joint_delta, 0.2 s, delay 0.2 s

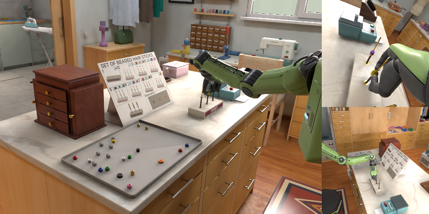R joints 42 55 48 -97 95, 411 -729 98, 12 -12 -99, -68 -74 0, 5, tips 18 32 107, 18 60 108, 7 44 67, -10 42 60. Torso joints 710. Base. Camera 320 679 551, 22 -91 -36, -97 -25 4

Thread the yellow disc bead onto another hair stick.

R502501501498499499t500500501i500499500m500500500r500500500 B500500500
